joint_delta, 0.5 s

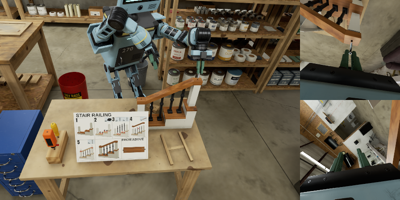R joints 157 0 -129 119 -126 108 -101, 526 -107 456, 88 -48 0, 23 42 -88, 42. L joints 115 4 -43 46 52 -95 2, 717 90 453, 40 -23 -89, 49 87 0, 10. Torso joints 427. Base. Camera 1325 -729 1058, -60 46 -66, 56 82 7

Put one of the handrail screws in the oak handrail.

L483506499519496504506491 B500500500
